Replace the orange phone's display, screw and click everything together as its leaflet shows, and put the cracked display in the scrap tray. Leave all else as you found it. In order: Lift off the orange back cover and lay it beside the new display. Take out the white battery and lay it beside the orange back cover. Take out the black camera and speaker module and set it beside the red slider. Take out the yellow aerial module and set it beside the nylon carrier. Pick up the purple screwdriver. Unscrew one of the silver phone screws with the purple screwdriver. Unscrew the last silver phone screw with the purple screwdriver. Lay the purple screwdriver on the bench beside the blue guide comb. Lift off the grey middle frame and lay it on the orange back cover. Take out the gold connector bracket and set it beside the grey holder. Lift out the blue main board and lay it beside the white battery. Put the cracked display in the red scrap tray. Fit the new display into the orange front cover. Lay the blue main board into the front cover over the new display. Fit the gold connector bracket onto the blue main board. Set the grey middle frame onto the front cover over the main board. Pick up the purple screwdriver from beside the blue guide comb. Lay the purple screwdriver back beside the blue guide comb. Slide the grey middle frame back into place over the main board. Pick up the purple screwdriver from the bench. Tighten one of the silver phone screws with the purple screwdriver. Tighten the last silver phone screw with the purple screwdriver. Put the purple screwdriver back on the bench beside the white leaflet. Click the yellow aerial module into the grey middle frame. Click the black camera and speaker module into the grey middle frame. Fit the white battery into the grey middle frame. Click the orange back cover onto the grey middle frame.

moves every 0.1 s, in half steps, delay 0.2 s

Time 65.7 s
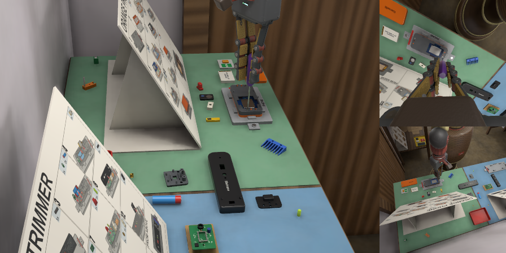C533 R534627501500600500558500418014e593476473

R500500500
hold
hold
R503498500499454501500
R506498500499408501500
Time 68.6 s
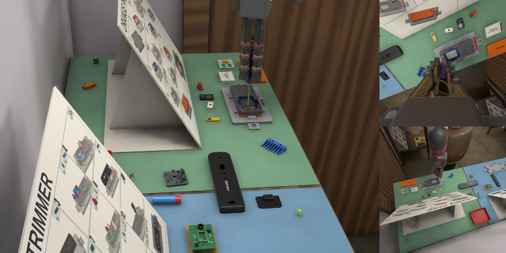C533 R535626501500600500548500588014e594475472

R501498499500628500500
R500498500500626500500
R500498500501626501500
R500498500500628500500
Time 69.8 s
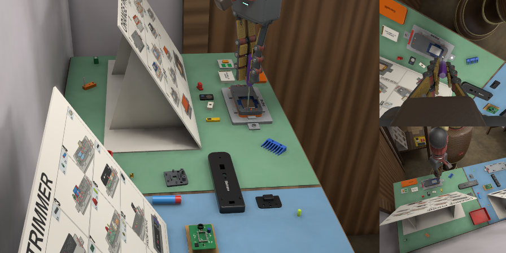C533 R534627501499600500558500418014e594476473

R506498497
R507498499
R506498500
R506500500500500497500
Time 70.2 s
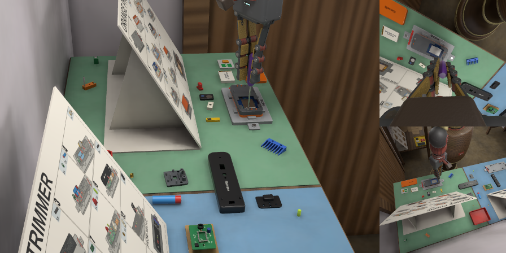C533 R535627501499600500558501418014e594476473

hold
hold
R503498497501454499500
R500498497501408499500
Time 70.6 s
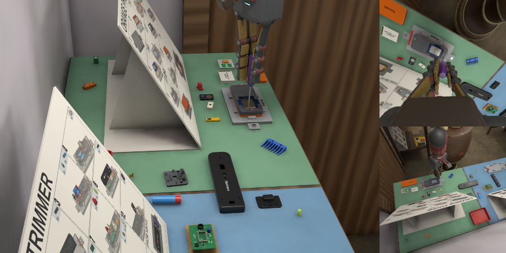C533 R535627501499600500558500418014e594476473

R500498497500384497500
R501498499499384499500
R503498500499384501500
R503498500499382501500
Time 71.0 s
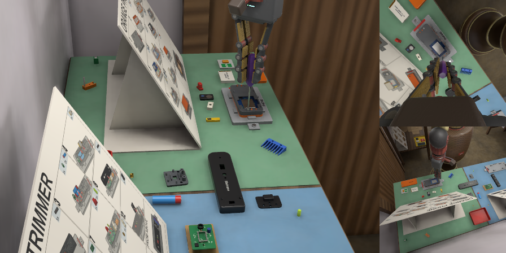C533 R535627501501600500594499466014e593476473

R503498500499382501500
R501498499500382500500
R501498499500384500500
R501498499500382500500
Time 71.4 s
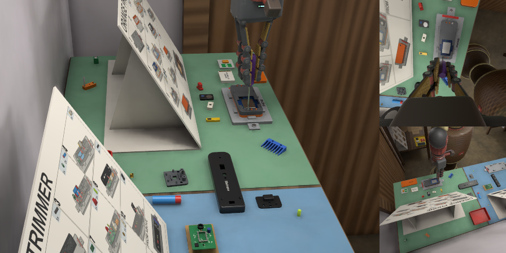C533 R535627501500600499589500546014e594476473

R503498500499382501500
R503498500499382501500
R501498501499384501500
R500498500500384500500
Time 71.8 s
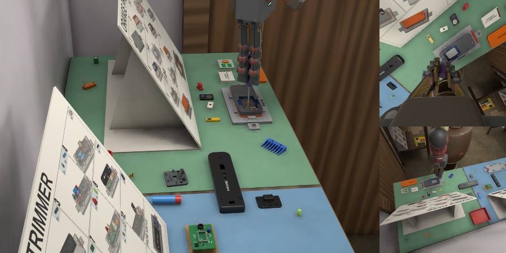C533 R535627501500600500526500597014e594476473

R500498500500382503500
R501496499500392503500
R503490500500446503500
R501484499500512500500
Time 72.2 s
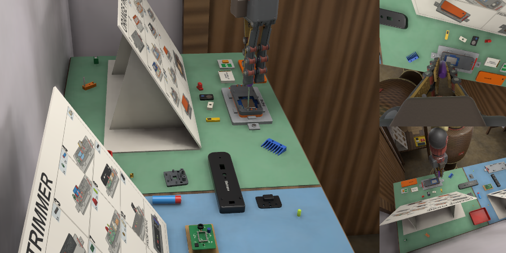C533 R535627501500600500447500585014e594476473

R501484499500572500500
R501490499501608499500
R503496500501624499500
R501498499500626500500
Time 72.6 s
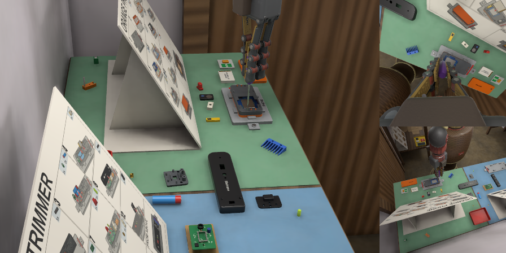C533 R535625501500600500453500588014e595475472

R501500499501626501500
R503498500501628501500
R503498500500628500500
R503498500500628500500
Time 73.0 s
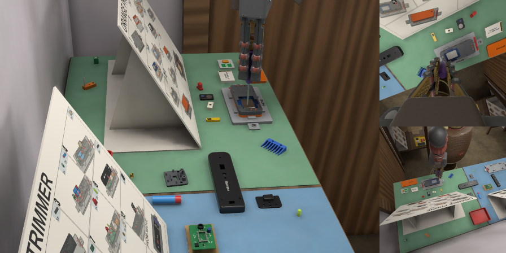C533 R535625501500600500537500593014e595475472

R503498500500626500500
R503498497500626500500
R503498497500628500500
R503498497501628499500
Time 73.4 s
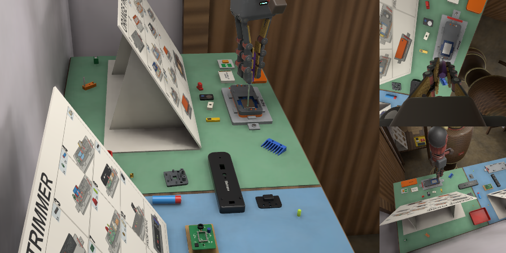C533 R535626502500600500598500518014e595475473

R501498499501628499500
R501498499501620501500
R504500499501578501500
R504500499500532500500
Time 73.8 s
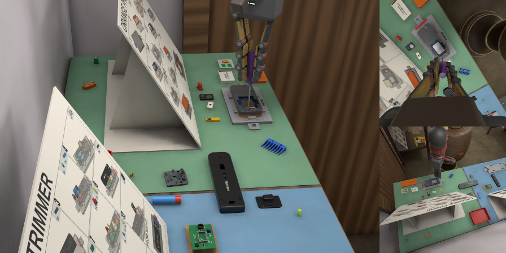C533 R535626501500600500575500434014e594476473

R501500499
R499498499
R497498497
hold
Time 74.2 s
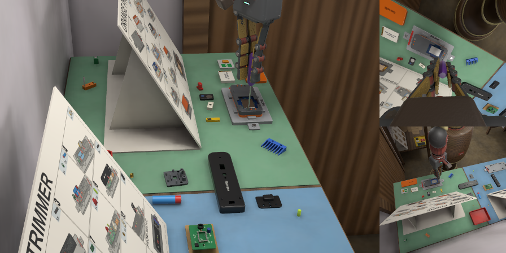C533 R535626501500600500558499418014e594476473

R499498499
R500498500
R500498500
R501500499
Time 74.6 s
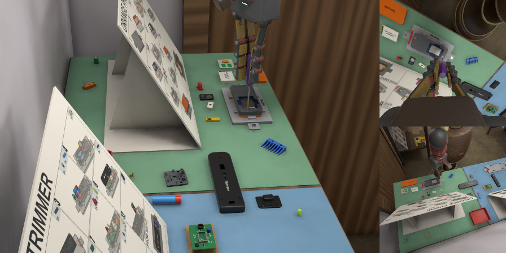C533 R534627501501600500558499418014e593476473

hold
hold
R504498499500454503500
R506498500500408503500
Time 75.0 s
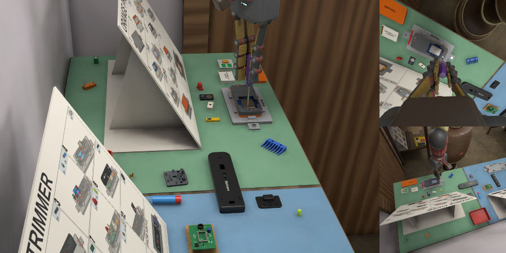C533 R534627501501600500558499418014e593476473

R507498499500384503500
R504498499500384503500
R504498499500382500500
R503498500500382500500
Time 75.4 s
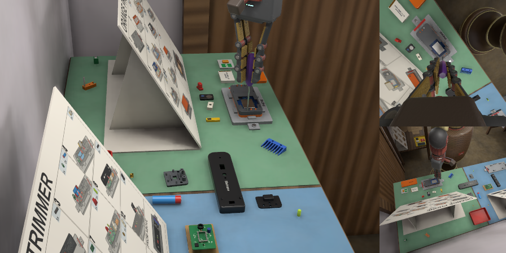C533 R534627501500600500590500457014e594476473

R503498500500382500500
R503498500500382500500
R503498500500382500500
R503498500500382500500
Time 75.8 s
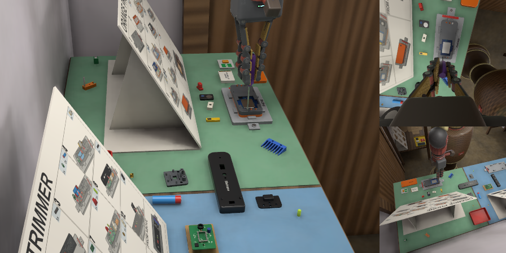C533 R535627501500600500589500546014e594476473

R503498500499382501500
R501498499499382501500
R501498499501382501500
R501498499501382501500
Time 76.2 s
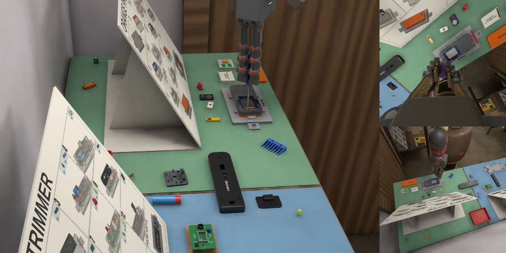C533 R535627501500600500536500593014e594476473

R501498499500384503500
R501496499499394501500
R501490499499446501500
R501484499500510500500
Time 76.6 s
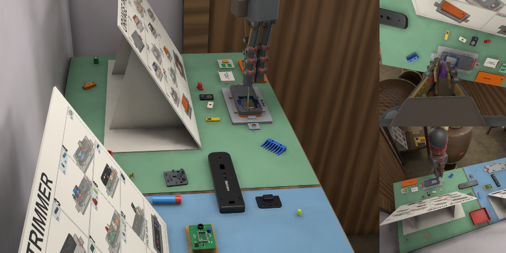C533 R535627501500600500456500590014e594476473

R503484497500572500500
R504490499500608500500
R504498499500624500500
R503500500501626499500
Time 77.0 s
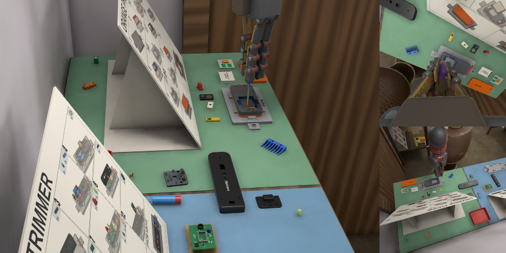C533 R535625501500600500462500592014e595475472

R503500497501626499500
R500498497500628500500
R501496496500628500500
R501496499500628500500
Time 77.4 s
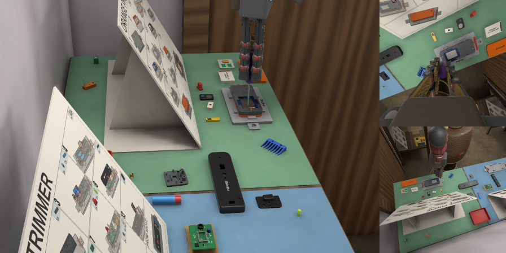C533 R535625501500600500547500588014e595475472

R501498499500628500500
R501500499501628501500
R500498500503628500500
R500498500501626499500
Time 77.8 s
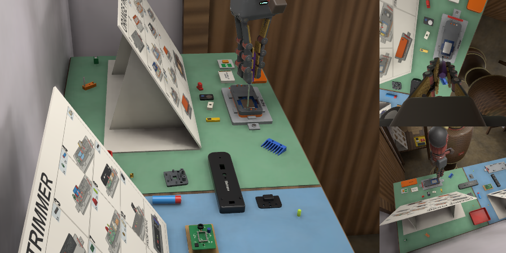C533 R535625501500600500596500529014e595475472

R500498500500626500500
R503500500500620500500
R503500500501578501500
R504500499501532501500
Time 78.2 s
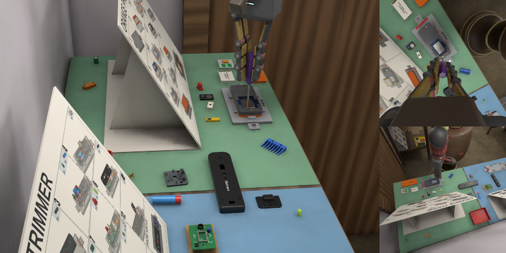C533 R534626501500600500576500435014e594476473

hold
R507498499
hold
R507500499
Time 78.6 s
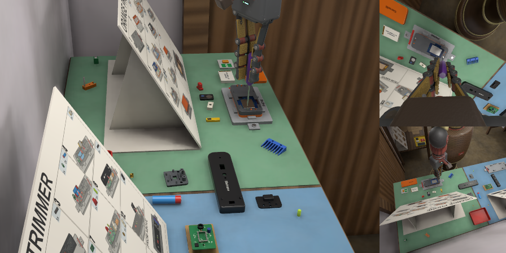C533 R534626501499600500558501418014e594476472

hold
R506498500
Re480496508
R506500500
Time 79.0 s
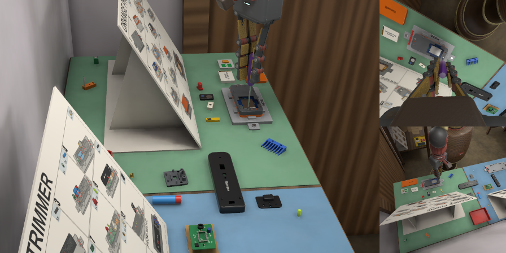C533 R535627501499600500558501419014e595476473

R504500499500500497500
hold
hold
hold
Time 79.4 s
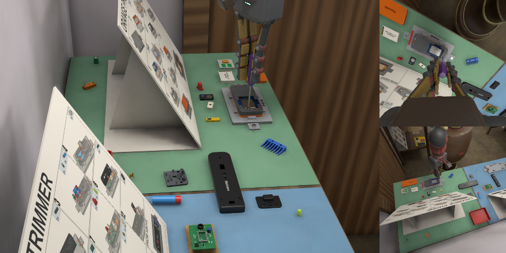C533 R535627501499600500558500418014e594475473

R503500497501454499500
R500498497501408499500
R500498497499384499500
R501498499499382499500
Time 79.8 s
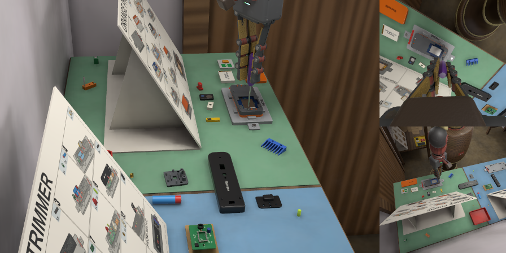C533 R535627501499600500573501431014e594475473

R501498499499382501500
R503498500499382501500
R503498500500382500500
R503498500500382500500
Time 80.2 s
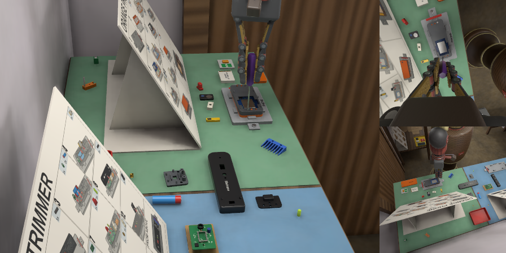C533 R535627501500600500600500507014e593475473

R501498499500382500500
R503498500500382500500
R503498500500382500500
R503498500499382501500
